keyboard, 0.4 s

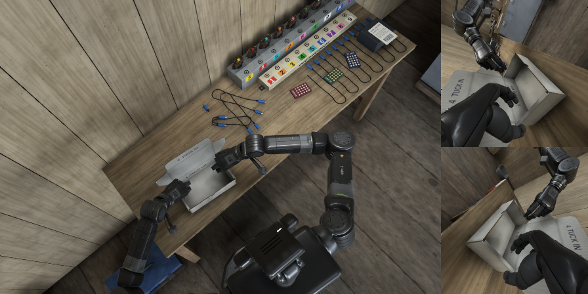R -104 1382 508, -23 90 37, -85 0 -53, 44, tips 15 17 125, 23 76 125, 6 76 125, -10 41 65, -22 40 58. L -291 1380 388, -24 90 37, -83 1 -56, 45, tips 15 -17 125, 24 -76 125, 6 -76 126, -10 -41 65, -21 -40 59. Base. Camera 1484, -8 92 39, 100 9 0

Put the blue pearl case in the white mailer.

R> d7 r5 w2 k2 l1 z2 thumb 1 -3 0 index 0 3 0 middle 0 3 0 little 0 -1 1 L> a4 r5 s6 k2 q1 l1 z2 thumb 0 3 0 index 0 -3 0 middle 0 -3 0
